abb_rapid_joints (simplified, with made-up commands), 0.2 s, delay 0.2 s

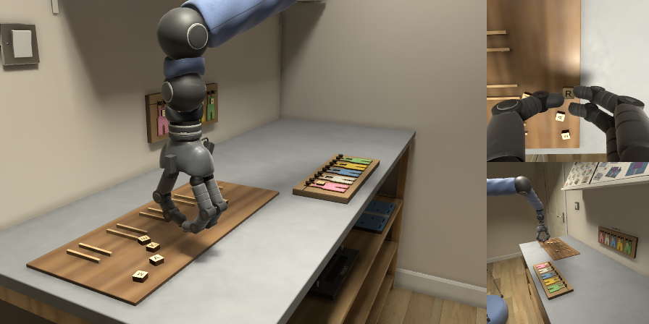R joints 93 18 -116 91 -65 2 -16, 785 -24 57, 1 0 -100, -100 3 -1, 9, tips 0 -17 159, 15 17 161, -15 12 159. Torso joints 779. Base. Camera 283 590 418, 50 -82 -28, -85 -52 1
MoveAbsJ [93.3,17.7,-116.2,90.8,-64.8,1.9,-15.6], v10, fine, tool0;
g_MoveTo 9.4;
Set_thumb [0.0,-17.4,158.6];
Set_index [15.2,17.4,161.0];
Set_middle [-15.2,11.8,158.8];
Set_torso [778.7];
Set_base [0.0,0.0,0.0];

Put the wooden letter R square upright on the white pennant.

MoveAbsJ [97.1,28.3,-122.5,98.2,-60.7,1.8,-44.1], v400, fine, tool0;
g_MoveTo 0.0;
Set_thumb [0.0,-14.3,157.1];
Set_index [15.2,11.3,158.3];
Set_middle [-15.2,12.3,159.1];
Set_torso [779.8];
